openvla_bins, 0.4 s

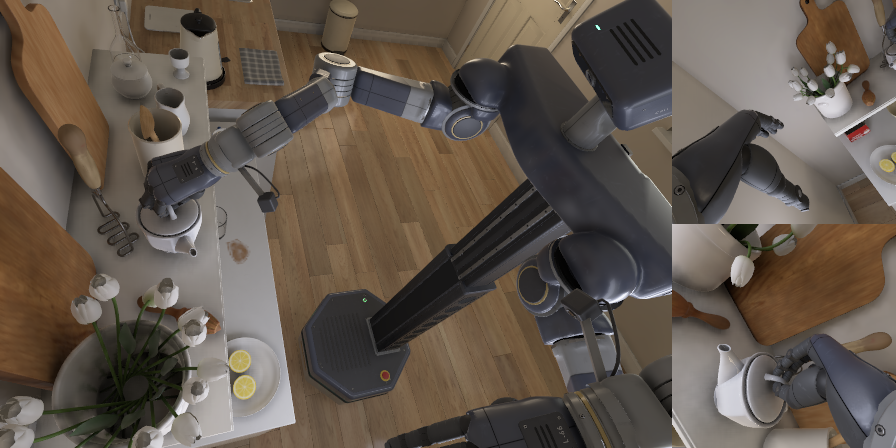R -296 -32 645, -56 30 78, -71 32 -63, 4, tips 15 36 124, 24 55 126, 6 56 125, -10 40 66, -21 39 60. L 112 236 403, -48 52 71, 85 7 52, 96, tips 15 12 123, 21 -106 124, 4 -106 125, -13 -107 122, -28 -104 102. Camera 1930, 25 -52 -82

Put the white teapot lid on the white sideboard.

131 118 109 128 129 129 0 128 130 127 128 127 128 128 127 128 128 128 125 129 128 126 128 128 128 128 128 128 255 128 128 128 128 128 128 128 128 128 128 128 128 128 128 128
